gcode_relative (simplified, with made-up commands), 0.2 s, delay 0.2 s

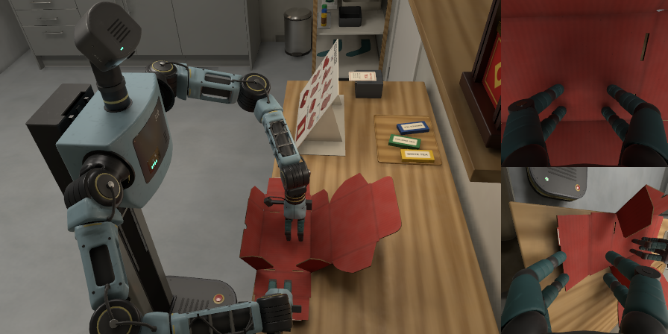R 461 -244 65, -3 57 -82, -4 82 57, 54, tips 19 -33 131, 19 37 131, -19 37 131, -19 -32 131. L 475 46 17, 0 0 -100, -1 100 0, 59, tips 19 39 131, 19 -36 131, -19 -36 131, -19 34 131. Base. Camera 548 -809 1033, -17 73 -66, 98 16 -8

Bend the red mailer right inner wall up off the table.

T1 G91 G1 X-0.4 Y14.2 Z3.6 A0.0 B0.0 C0.0 S57.6
T2 G91 G1 X0.0 Y0.0 Z0.0 A0.0 B0.0 C0.0 S46.4
T2 M100 (thumb) 0.0 1.5 0.9
T2 M100 (index) 0.0 -4.2 0.5
T2 M100 (middle) 0.0 -4.1 0.4
T2 M100 (ring) 0.0 5.7 0.3
